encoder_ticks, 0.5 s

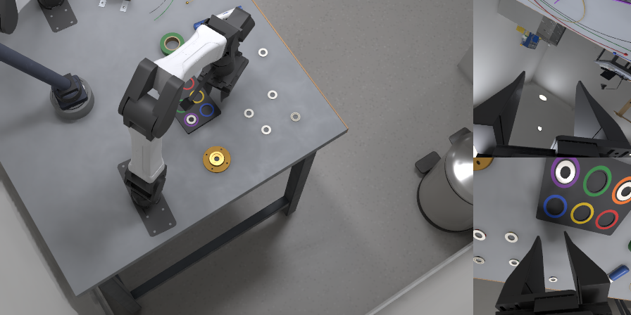R joints 29 11 107 59 90 -5, 311 -164 55, 5 2 -100, -56 83 -1, 34. L joints -48 -58 167 10 27 -8, 280 324 109, 93 -29 -22, 22 93 -30, 75. Camera 34 -789 1574, 16 29 -95, 89 -45 1
2382,2176,3264,2716,3077,1992,34,1500,1386,3944,2167,2360,1953,75

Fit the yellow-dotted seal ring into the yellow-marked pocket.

2224,2280,3173,2719,3069,1931,34,1500,1386,3944,2167,2360,1953,75
